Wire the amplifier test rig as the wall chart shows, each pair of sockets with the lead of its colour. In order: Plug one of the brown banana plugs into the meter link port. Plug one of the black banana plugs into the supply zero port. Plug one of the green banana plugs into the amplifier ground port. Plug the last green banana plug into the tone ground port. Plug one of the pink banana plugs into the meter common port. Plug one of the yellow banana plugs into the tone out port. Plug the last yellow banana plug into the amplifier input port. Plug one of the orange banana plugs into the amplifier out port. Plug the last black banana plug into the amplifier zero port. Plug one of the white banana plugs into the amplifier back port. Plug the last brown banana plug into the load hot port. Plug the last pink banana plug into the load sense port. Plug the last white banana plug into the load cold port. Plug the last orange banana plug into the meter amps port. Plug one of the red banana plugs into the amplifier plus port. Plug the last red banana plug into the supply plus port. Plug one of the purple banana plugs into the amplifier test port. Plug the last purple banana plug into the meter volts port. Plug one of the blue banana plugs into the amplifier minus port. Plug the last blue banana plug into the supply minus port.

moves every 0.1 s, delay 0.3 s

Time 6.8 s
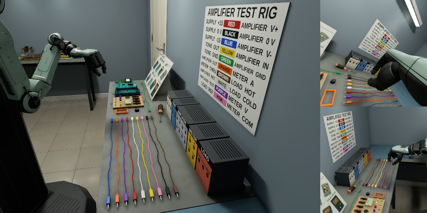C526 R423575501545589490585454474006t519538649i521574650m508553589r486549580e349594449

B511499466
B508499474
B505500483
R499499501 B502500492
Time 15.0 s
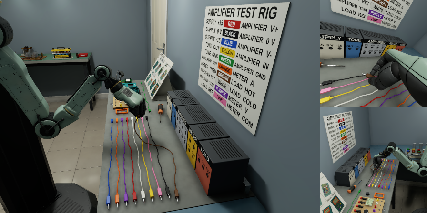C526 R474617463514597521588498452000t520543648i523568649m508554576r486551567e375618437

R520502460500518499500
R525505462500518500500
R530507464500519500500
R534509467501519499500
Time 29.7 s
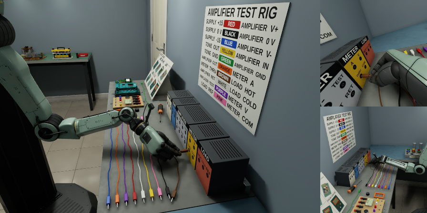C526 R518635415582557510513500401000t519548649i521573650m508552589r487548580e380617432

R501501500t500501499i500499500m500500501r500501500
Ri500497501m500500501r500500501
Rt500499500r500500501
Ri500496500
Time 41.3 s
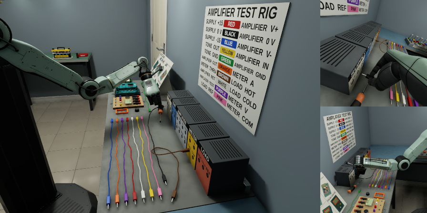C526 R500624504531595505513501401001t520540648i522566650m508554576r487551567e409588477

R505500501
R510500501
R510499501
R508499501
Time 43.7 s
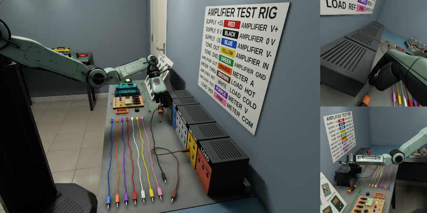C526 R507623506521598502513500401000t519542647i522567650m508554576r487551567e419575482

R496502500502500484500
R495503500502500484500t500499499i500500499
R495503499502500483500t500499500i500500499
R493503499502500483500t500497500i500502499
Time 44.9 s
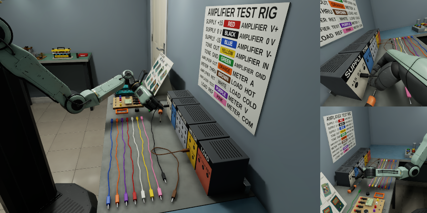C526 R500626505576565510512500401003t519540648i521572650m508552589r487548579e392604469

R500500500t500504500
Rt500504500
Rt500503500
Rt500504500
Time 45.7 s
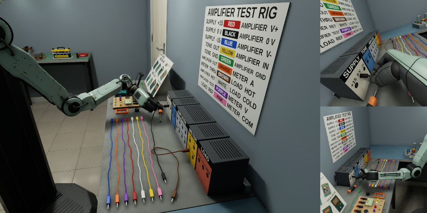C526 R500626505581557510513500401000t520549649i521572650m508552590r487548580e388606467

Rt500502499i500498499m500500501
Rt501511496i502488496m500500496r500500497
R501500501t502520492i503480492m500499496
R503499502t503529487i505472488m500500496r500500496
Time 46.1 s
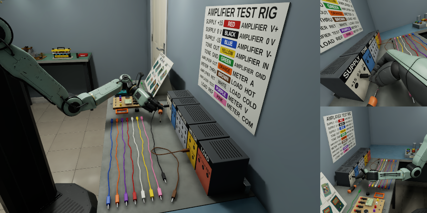C526 R500626505581557510513500401000t519549649i522570650m508552590r487549579e388606467

R504499503t503529487i505472488m500500496r500500497
R507499503m500500496r500500497
R509499504i505474488m500500496r500500497
R510500505m500500496r500501497
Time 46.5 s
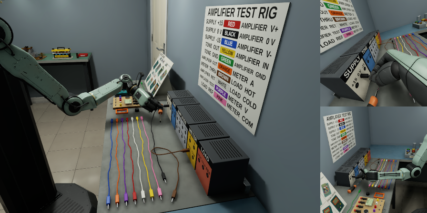C526 R501626505581557510513500401000t520552647i522567649m508552586r487549576e389606468

R512500505m500500496r500501497
R513500503m500500496r500501497
R514500502m500501497r500501497
R514500503r500501497
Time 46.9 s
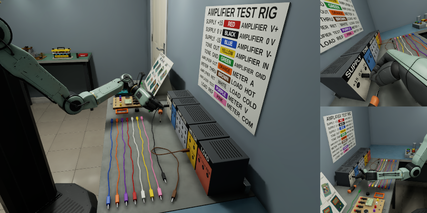C526 R502626506581558510512500401000t520553647i522567649m508553580r487549572e390605469

R513500505m500501499
Rt504523489i505474488
Rt501494502i500503501m500500503r500499503
Rt502503499i501493498m500499512r500497511
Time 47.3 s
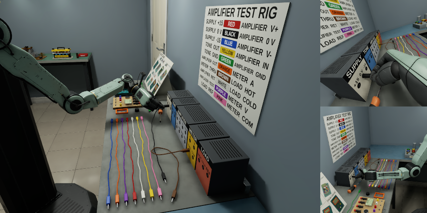C526 R503626506581558510512500401000t519555647i522568649m508554576r487551568e391604469

Rt503499501i501495499m500499510r500498509
Rm500499506r500499505
Rt506502500i501492498
Ri502490497m500500498r500500499
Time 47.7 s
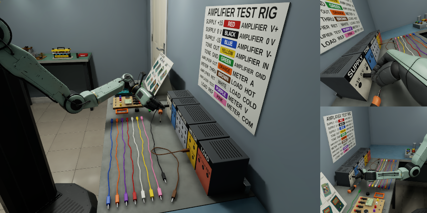C526 R503625506581558510512500401000t514555646i521571650m508553580r487549572e391604470

R505501501t507500500i502492497m500500499
R500500500t506493502i500496499m500500501r500500501
R498500500t506486502i500502499m499500503r500500503
R497499500t504485502i499504500r500500504
Rt504487501m500500503
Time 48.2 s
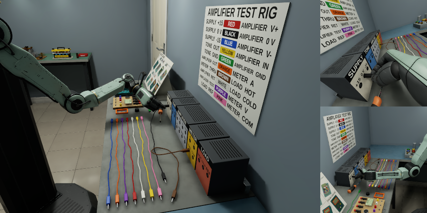C526 R504626506581558510512500401000t514554646i521571650m508552585r487549576e392604470

R498499500t501494501r500500501
R497495499499498502500t501498500m500500501
R495489499498494505500t500501500
R495486500496490508500
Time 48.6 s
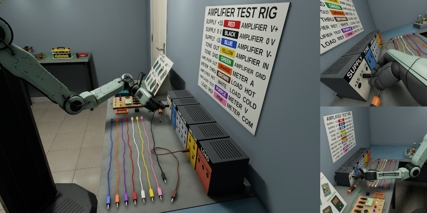C526 R503625506581557510513500401005t519539648i521574650m508552589r487548580e390605469

R495486501494488510500
R495488503492488510500
R495492504491488510500
R496494505491488510500
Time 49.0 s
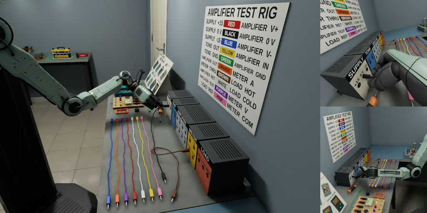C526 R501622506576563515521498402007t520537649i521575650m508552590r487548580e389606467

R496495505491488509500
R496496506490488509500
R496498507489488509500
R496499508489488508500
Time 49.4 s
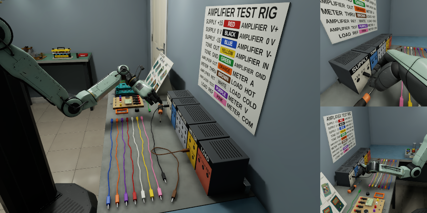C526 R498618508561577519540490409007t520538649i521575650m508552590r487548580e389606466

R496500508490488508500
R496500508490488508500
R496500509489488507500
R496501509489488507500
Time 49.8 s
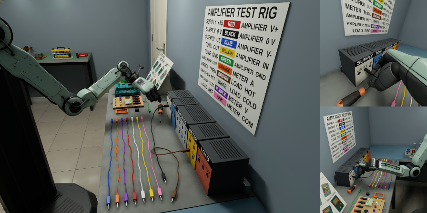C526 R495618511547587515558483420007t520538649i521575650m508552590r487548580e390605467

R496501509489488507500
R496502510488488507500
R495503510488488507500
R495502510489488507500
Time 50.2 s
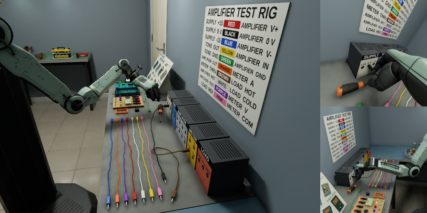C526 R493618515535593508573478436007t520538649i521575650m508552590r487548580e392604469

R495502509489488507500
R495503509488488506500
R495504509488488506500
R495504510488488506500
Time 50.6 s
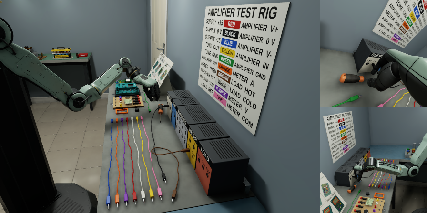C526 R491619518524597496586477455007t520538649i521575650m508552590r487548580e393602472

R495504510488488505500
R495504509488488505500
R496504508488487505500
R496505508488487504500
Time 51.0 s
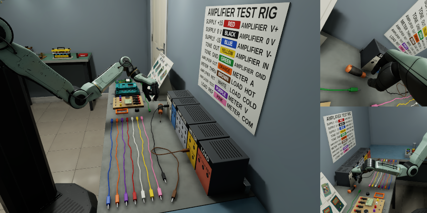C526 R488621522517597481595479476007t520538649i521575650m508552590r487548580e394599476

R495507508488488503500
R495508507488488502500
R495508506488488502500
R495510506488487501500
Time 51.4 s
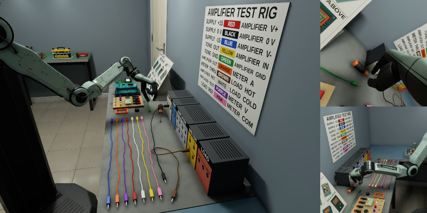C526 R486623525515593466599483498007t520538649i521575650m508552590r487548580e394598478

R496511505488487500500
R497511503490489499500
R498509502493492498500
R498507501496496499500
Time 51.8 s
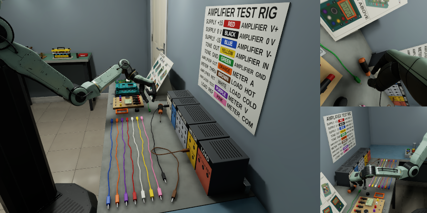C526 R484626528520585452597488520007t520538649i521575650m508552590r487548580e392598479

R499503500
R500500500500500500500
hold
hold
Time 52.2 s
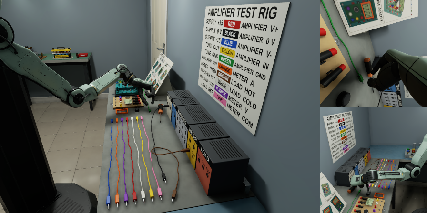C526 R483630528528579445594489533007t520538649i521575650m508552590r487548580e389600479

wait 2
R501507499500505500500
R502514499500510500500
R501517500500511500500
R501517501500510500500
R500517500500506500500
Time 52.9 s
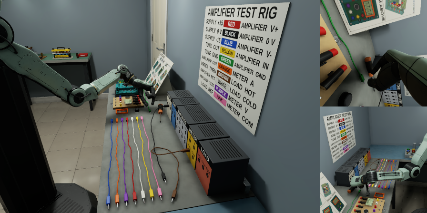C526 R484633528525579443595490528007t520538649i521575650m508552590r487548580e390599479

R500515500500502500500
R500509499
hold
R501503499500500500500
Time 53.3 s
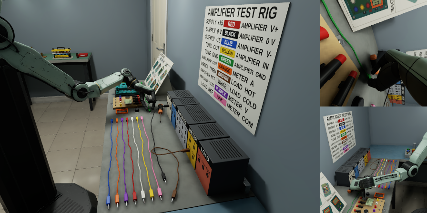C526 R484640528518578441598490516007t520538649i521575650m508552590r487548580e393595484

Rt502501500i500498500
Rt502504500i500495500
hold
Rt503505500i501495500
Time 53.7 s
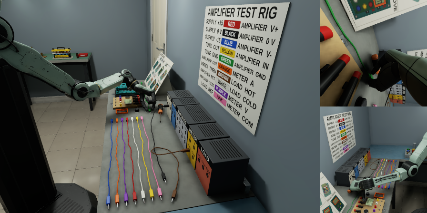C526 R484641528518578440598490516007t517538648i521575650m508552590r487548580e393594485

Rt503505500i501495500
Rt503505500i501495500
Rt503502500i500498500
Rt503508498i501492497m500500498r500500498
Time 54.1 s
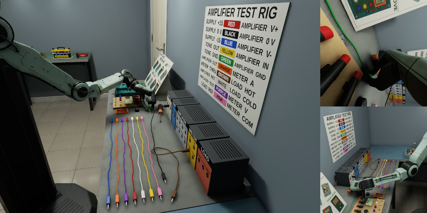C526 R484641528518578440598490516002t517540649i522569650m508552590r487548580e393594485

Rt504516495i502486494m500500496r500500496
Rt504521493i503482492
Rt505520493i503483493m500500496r500500496
Rt505520493i503482493m500500496r500500497
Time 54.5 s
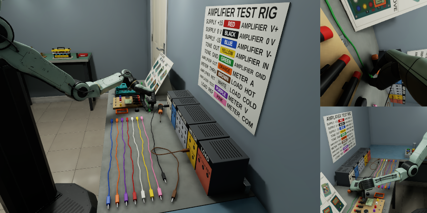C526 R484641528518578440598490516000t517540649i522567650m508552589r487548579e393594485

Rm500500496r500500497
Rm500500496r500500497
hold
R500499499m500500496r500501497
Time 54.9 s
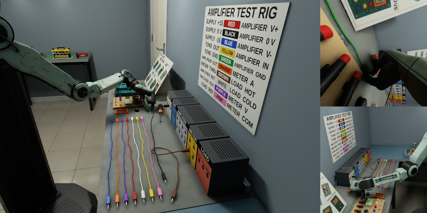C526 R484641528518578441598489516000t516542648i522566650m508553583r487549574e393594485

R500487498500498500500
R501471496500497500500t505516495i503485494m500500497r500501497
R501460490499495501500t504511497i501490497m500501497
R500456485499493501500t504510497r500501498
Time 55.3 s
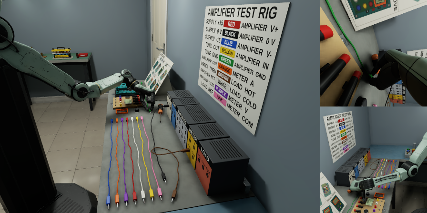C526 R484641528518578441598490516000t517542648i522566650m508553580r487549571e393594485

R501457477498492501500t504513496i502488496r500502499
R504460469498492502500t504515496i503485495
R505467461498491502500t504517495i503483494
R506473455497490502500t504519494i503481493
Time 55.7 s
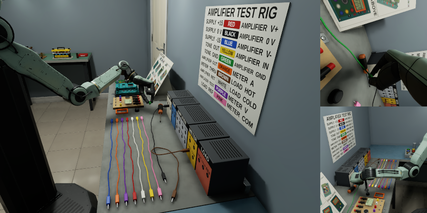C526 R484623523523578442596490526000t517542648i522567650m508554576r487550568e391598480

R506480451497489501500
R507486449497489501500i503481492
R507492447497490501500
R508496446498490501500
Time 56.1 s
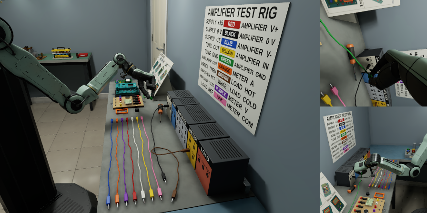C526 R487609505530577444591494540000t517542648i523566650m508554575r487552568e391604470

R509499446498490500500
R509501446498490500500
R508503446499490500500
R509505447499491500500
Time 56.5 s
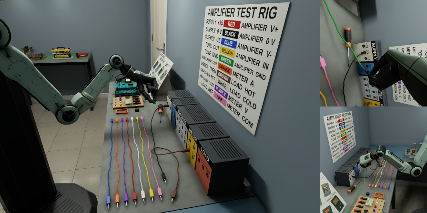C526 R491606482538576447583496555000t517542648i524566650m508554575r487552568e388611456

R509507447499491499500
R510508447499491499500
R510509447500491499500
R510509447500490498500t505520494i501482493
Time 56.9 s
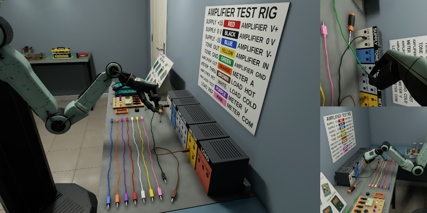C526 R495607459546575452574497567000t517542648i524566650m508554575r487552568e385615442

R510510447500490498500
R510510447501490499500
R511509449501490499500
R510508452500491499500
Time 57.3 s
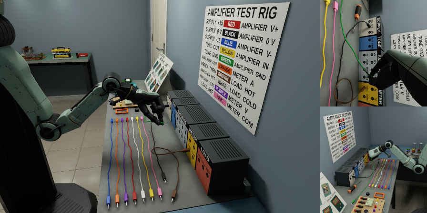C526 R500611436555574460563496578000t517542649i522566650m508554575r487552568e382616431

R508505459500492499500
R506501469500493499500t505517494i503484493
R503498490499492500500t505514496i502487495
R502496512498490500500t504509497i501492497r500500499
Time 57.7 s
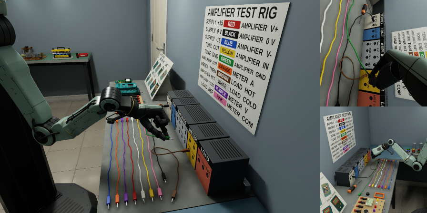C526 R504615416560573468552494585000t517542649i522567650m508554575r487552568e385615422

R500499531498488500500
R500503542498486500500
R499508545498485500500
R499512545499484500500t503512497i502489497
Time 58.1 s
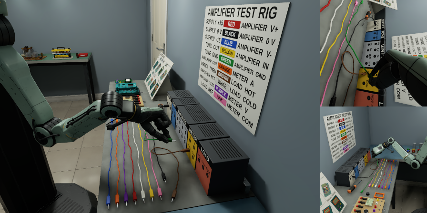C526 R506614413566572477538495592000t518541649i522567650m508554575r487552567e389614418

R499517544499484500500t503514496i502487496
R500520541499484500500t504516495i503485494r500500501
R502523536499484500500t504518494i503483493
R506525530500485500500t504520494i503482493
